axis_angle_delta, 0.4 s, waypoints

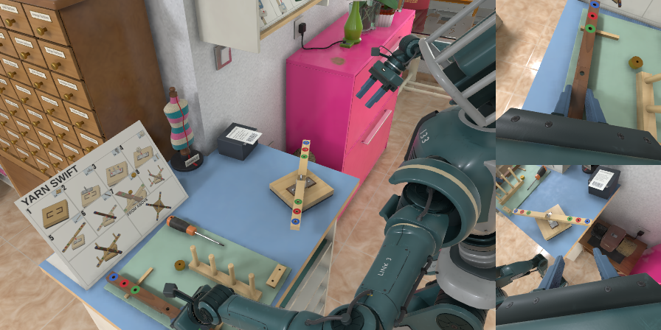R 401 -247 238, 38 52 -77, 81 -59 0, 55. L 428 598 36, 62 10 -78, 16 -99 0, 25. Base. Camera -50 834 909, 52 -57 -64, -77 -64 -6

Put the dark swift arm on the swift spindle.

right position: 0.0 0.0 0.0; rotation: -0.91 -0.12 0.41 0.3
left position: 0.2 -2.1 5.1; rotation: 0.09 -0.76 -0.64 0.8; gripper: 0.0
base: 0.0 0.0 0.0
